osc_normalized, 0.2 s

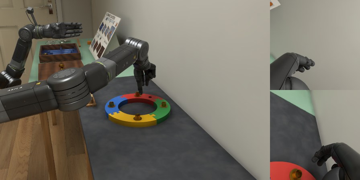R 757 -139 863, 12 0 -99, 67 74 8, 62, tips 15 8 124, 23 85 125, 6 85 125, -10 40 66, -21 38 58. L 569 203 1072, 29 -95 9, -96 -29 -1, 96, tips 15 12 123, 21 -106 124, 4 -106 125, -13 -107 122, -28 -104 102. Camera 244 -996 1255, 45 81 -38, 87 -49 0

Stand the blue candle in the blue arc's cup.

[0.000, 0.000, 0.000, 0.000, 0.000, 0.000, -0.30, 0.000, 0.000, 0.000, 0.000, 0.011, 0.000, 0.000, 0.000, 0.000, 0.000, 0.000, 0.000, 0.000, 0.000, 0.000, 0.000, 0.000, 0.000, 0.000, 0.000, 0.000, -1.00, 0.000, 0.000, 0.000, 0.000, 0.000, 0.000, 0.000, 0.000, 0.000, 0.000, 0.000, 0.000, 0.000, 0.000, 0.000]
